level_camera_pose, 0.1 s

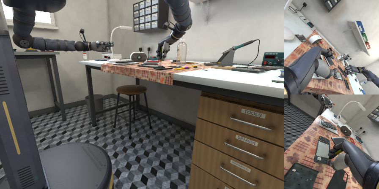R 116 40 887, -14 98 11, -54 -17 82, 12, tips 15 34 124, 23 61 125, 6 60 125, -10 43 56, -22 42 51. L -229 -49 1072, 85 0 -53, -53 0 -85, 35, tips 15 -22 124, 24 -72 125, 6 -72 125, -10 -40 66, -22 -39 59. Base. Camera 856, 0 29 96, 100 0 0
R529510472486598511446483582012t500500500i500500500m500500500r500500500l500500500 L443488518585500447447500415035t500500500i500500500m500500500r500500500l500500500 B500500500

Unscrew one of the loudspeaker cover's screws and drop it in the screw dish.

R529512471487599511450484585015t500498500i501501500m500501500r500497505l500498504 Ll500500499
